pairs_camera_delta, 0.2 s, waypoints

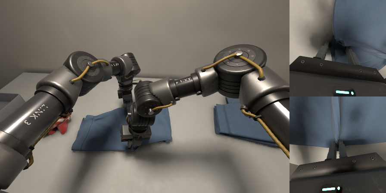R -57 206 597, -23 70 68, 96 3 29, 9. L -91 60 772, 2 81 58, 19 57 -80, 55. Base. Head 5 42. Camera 577, 0 -74 -67

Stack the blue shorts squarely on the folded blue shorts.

R: position x=+0 y=+0 z=+1 rotation rx=+0.2 ry=+0.4 rz=-0.5 grip=-3 | L: position x=+1 y=+5 z=-1 rotation rx=-0.1 ry=+0.4 rz=+0.1 grip=-10 | base forward=+0 left=+0 turn_left=+0.0 | head pan=-0.1 tilt=+0.1
